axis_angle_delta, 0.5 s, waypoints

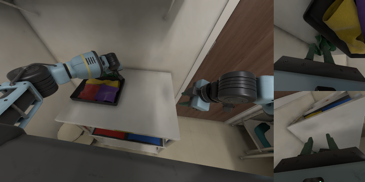R 466 -176 154, 42 25 -87, -90 24 -36, 45. L 711 264 77, 55 26 -80, -52 85 -8, 27. Base. Head 8 50. Camera 177 11 518, 64 9 -76, 15 -99 0

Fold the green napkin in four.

right position: 0.0 0.0 -0.1; rotation: -0.89 -0.46 -0.08 0.7
left position: 0.1 0.9 -1.0; rotation: -0.34 -0.09 -0.94 16.7
base: 0.0 0.0 0.0
